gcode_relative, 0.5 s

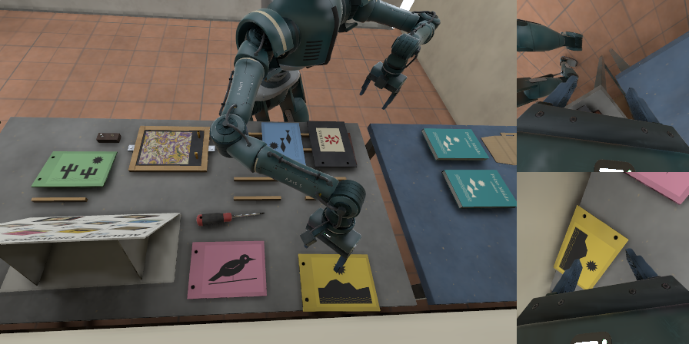R 558 -478 943, 22 -21 -95, -98 -2 -22, 80. L 338 124 952, 0 0 -100, 100 1 0, 90. Base. Camera 517 -732 1583, -33 41 -85, 70 71 7

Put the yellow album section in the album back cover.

T1 G91 G1 X43.7 Y16.9 Z1.8 A-15.5 B8.9 C35.4 S80.0
